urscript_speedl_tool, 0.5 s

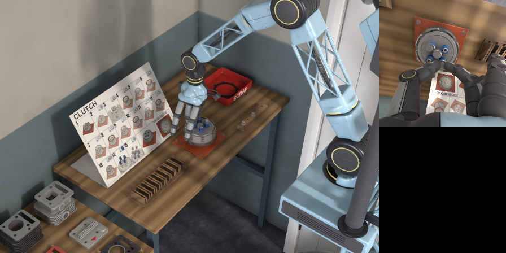R 27 1374 1669, -1 100 0, -47 -1 -88, 5, tips 0 -16 175, 30 110 169, 0 12 176, -30 109 169. Base. Camera 1486, 1 65 76, 100 -1 0

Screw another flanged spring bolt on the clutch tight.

speedl(in_tool([0.001, -0.001, 0.000, 0.00, 0.00, 1.75]), a=5)
rq_move(255)
set_thumb([0.000, 0.000, 0.000])
set_index([0.000, -0.016, 0.008])
set_middle([0.000, 0.000, 0.000])
set_ring([0.000, -0.016, 0.010])
set_base([0.000, 0.000, 0.000])
